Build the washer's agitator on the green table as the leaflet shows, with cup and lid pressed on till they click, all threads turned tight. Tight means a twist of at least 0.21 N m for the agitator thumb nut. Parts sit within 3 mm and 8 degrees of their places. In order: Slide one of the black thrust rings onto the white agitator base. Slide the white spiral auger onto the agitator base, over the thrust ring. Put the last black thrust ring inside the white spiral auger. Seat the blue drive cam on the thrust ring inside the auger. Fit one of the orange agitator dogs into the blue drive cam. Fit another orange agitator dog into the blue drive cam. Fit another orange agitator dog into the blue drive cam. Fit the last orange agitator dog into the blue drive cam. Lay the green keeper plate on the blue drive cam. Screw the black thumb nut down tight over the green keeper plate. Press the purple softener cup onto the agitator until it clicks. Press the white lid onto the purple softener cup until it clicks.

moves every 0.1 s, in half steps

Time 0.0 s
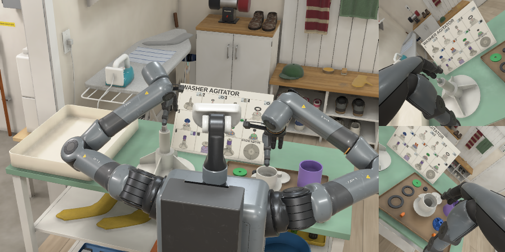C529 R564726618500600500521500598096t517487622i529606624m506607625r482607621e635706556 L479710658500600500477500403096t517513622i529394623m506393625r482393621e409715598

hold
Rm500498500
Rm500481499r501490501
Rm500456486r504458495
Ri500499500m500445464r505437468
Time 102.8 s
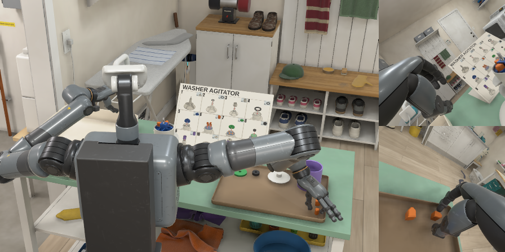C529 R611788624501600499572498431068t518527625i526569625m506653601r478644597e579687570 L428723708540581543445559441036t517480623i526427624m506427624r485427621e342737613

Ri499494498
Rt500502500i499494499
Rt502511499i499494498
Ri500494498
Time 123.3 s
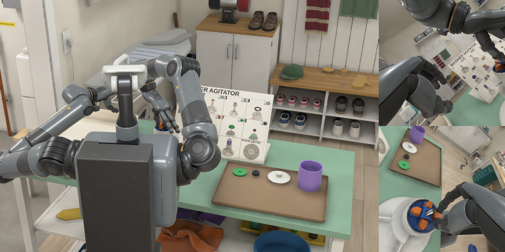C529 R469735690490599504575510434054t519538624i525563623m506653601r478644597e492656630 L428723708539581543445559441036t517480623i526427624m506427624r485427621e342737613

R498508499
R498508499
R500510500
R502508501
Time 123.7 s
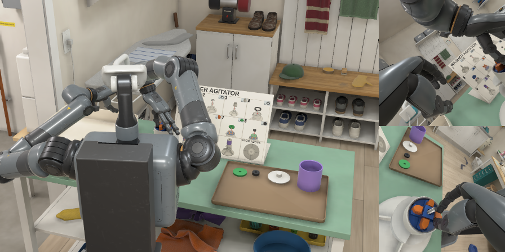C529 R468737690490599504575510434054t519537624i525563623m506653601r478644597e491657630 L428723708540581543445559441036t517480623i526427624m506427624r485427621e342737613

hold
hold
hold
Rt500496500i500503500
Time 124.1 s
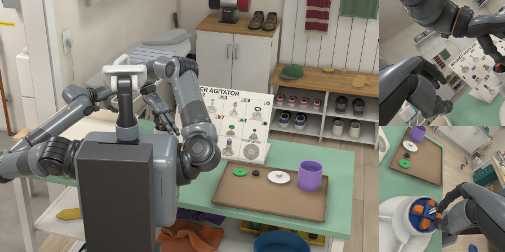C529 R469738690490599504575510434054t519537624i525563623m506653601r478644597e491657630 L428723708540581543445559441036t517480623i526427624m506427624r485427621e342737613

Rt500498499
Rt500498499
Rt499496499i500503499
Rt499496500i500504500
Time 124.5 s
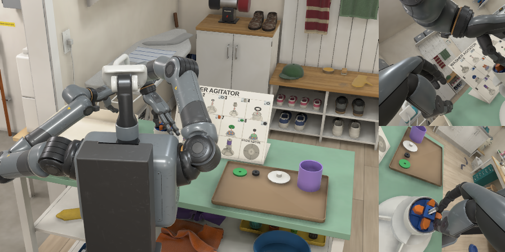C529 R469738690490599504575510434058t519535623i525566623m506653601r478644597e491657630 L428723708540581543445559441036t517480623i526427624m506427624r485427621e342737613

Rt500497501i500504501
Rt500500501i500500501
hold
Rt500502499
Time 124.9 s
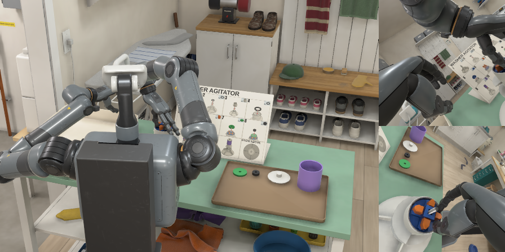C529 R469737690490599504575510434061t519532623i525568623m506653601r478644597e491657630 L428723708540581543445559441036t517480623i526427624m506427624r485427621e342737613

Rt500500499i500500501
Rt500499500
Rt500500499
R500498500t500500501i500501501
R500486500t500499501
R501472498t500499501i500501500
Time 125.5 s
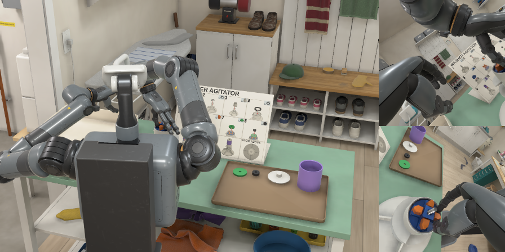C529 R469736690490599504575510434063t519532624i526569625m506653601r478644597e491657629 L428723708540581543445559441036t517480623i526427624m506427624r485427621e342737613

R501464498
R501468498
R500480500
hold
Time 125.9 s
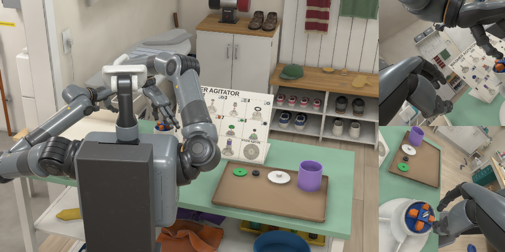C529 R469730690490599504575510434063t519532624i526569625m506653601r478644597e492655628 L428723708540581543445559441036t517480623i526427624m506427624r485427621e342737613

hold
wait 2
Rt500496501i501505501m500495505r500499501
Rt499482503i502517503m500456523r502477517
Rt499469501i503528501m500410510r507427518
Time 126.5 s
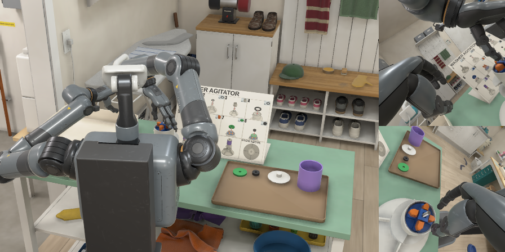C529 R469730690490599504575510434066t518521626i527581627m506625620r480630610e492655628 L428723708540581543445559441036t517480623i526427624m506427624r485427621e342737613

Rt499463498i503528498m500404472r508403483
Rt499472495i502518496m500439451r506426455
Rr502469454
Rt500493498
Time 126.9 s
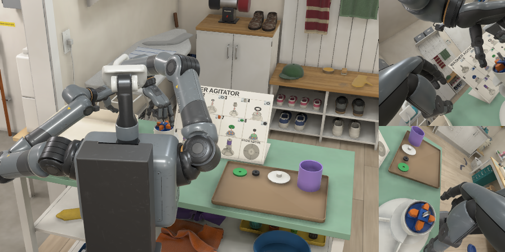C529 R469730690490599504575510434069t517488622i529604624m506544577r487540572e492655628 L428723708540581543445559441036t517480623i526427624m506427624r485427621e342737613

Rm500499496r500500492
Rt500499500i500501500
hold
Rr500500499
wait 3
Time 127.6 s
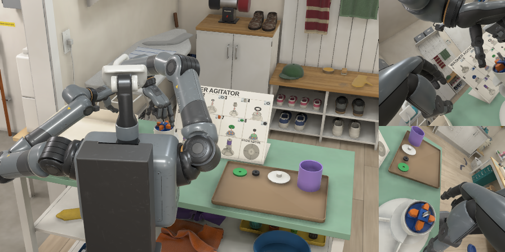C529 R469730690490599504575510434071t517487622i529606624m506544575r487540567e492655628 L428723708540581543445559441036t517480623i526427624m506427624r485427621e342737613

hold
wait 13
R510478501501494498500t500508502i500495502
R529460501501486498500t500514502i499488502
R564464501499478498500t500516499i499485500
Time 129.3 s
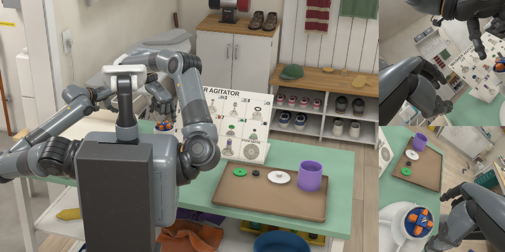C529 R473725690491599504579510440056t517497624i528596626m506544575r487540567e493652627 L428723708540581543445559441036t517480623i526427624m506427624r485427621e342737613

R599482502499472496500t500513495i499489499e571470484
R619504503499468496500t500511489i499491492e581472483
R627526505499466496500t500505493e579480482
R625540505499466496500t500503494i500496493e590494487
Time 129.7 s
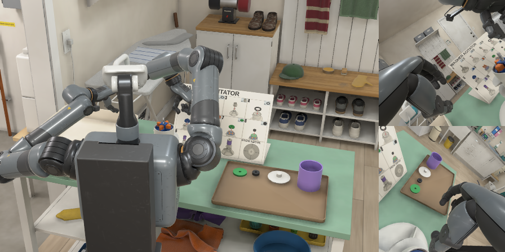C529 R499727691493600501592507461037t517510614i527584618m506544575r487540567e509647623 L429723708540581543445559441036t517480623i526427624m506427624r485427621e342737613

R621550504500466494500t500502500i500499500e602510492
R617558503502466494500t500508499i499492500m500500498r500500498e605524493
R615566504502468494500t500502500i500498500m500501500r500499500e614540491
R611574503502468494500t500506499i499494498m500500498r500500499e620560491
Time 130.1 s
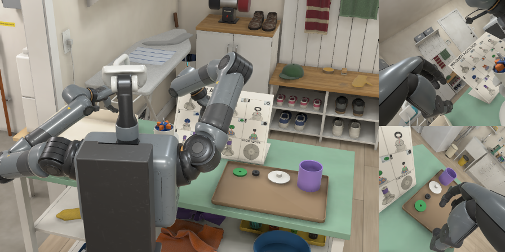C529 R524740691496600499599503485030t517515613i527579617m506544574r487540566e533652621 L428723708540581543445559441036t517480623i526427624m506427624r485427621e342737613

R607582504501466496500t500509498i499491497m500500497r500500497e620576487
R599590502501466496500t500511498i499489497r500500497e610588482
R591598502503466495500t501506498i500494498m500500497r500500497e591586479
R574602501503468495500t500489501i501511499m500500504r500500503e567578483
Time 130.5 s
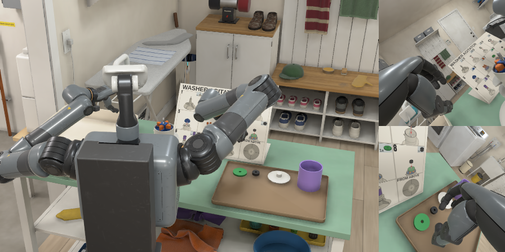C529 R544760692499600499599501511016t518524611i526570614m506544570r487540563e555669618 L429723708540581543445559441036t517480623i526427624m506427624r485427621e342737613

R558604501503470495500r500500504e544566489
R535590501503476497500e530558496
R516570500502482499500m500500501e519544499
R506540500502490499500
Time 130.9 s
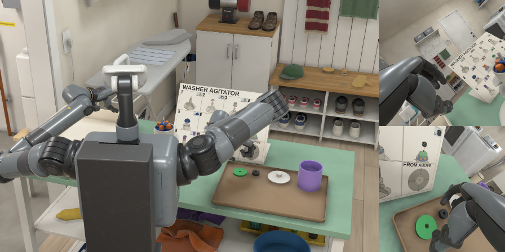C529 R550778692501600500596499527035t517511613i527582614m506544575r487540567e563681616 L428723708539581543445559441036t517480623i526427624m506427624r485427621e342737613

R502514501
hold
hold
R499516498
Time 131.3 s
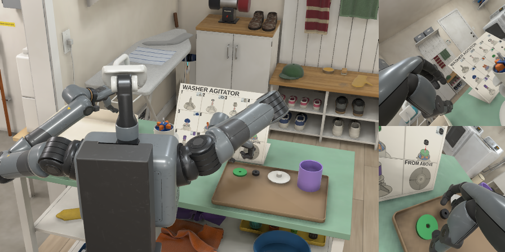C529 R550779692502600500596498528035t517511613i527582614m506544575r487540567e563682617 L428723708540581543445559441036t517480623i526427624m506427624r485427621e342737613

R499534496
R499544496
R499546498
R499540498
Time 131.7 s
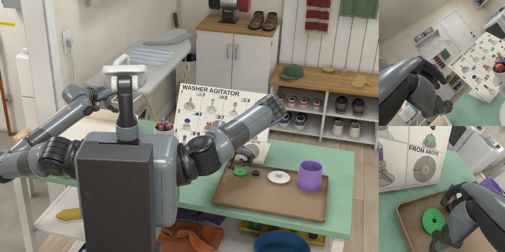C529 R550788691502600500596498528035t517511613i527582614m506544575r487540567e562686619 L428723708539581543445559441036t517480623i526427624m506427624r485427621e342737613

R500534500
R500526500e503524503
R500518500e507522498
R502510499
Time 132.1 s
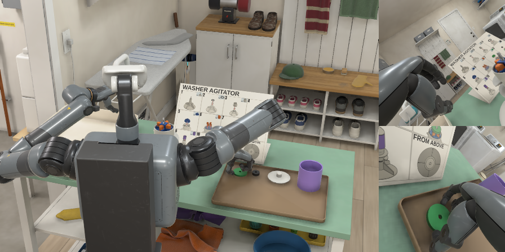C529 R550793691501600500596498528035t517511613i527582614m506544575r487540567e562691621 L428723708540581543445559441036t517480623i526427624m506427624r485427621e342737613

hold
hold
hold
Rt500505495i500495495
hold
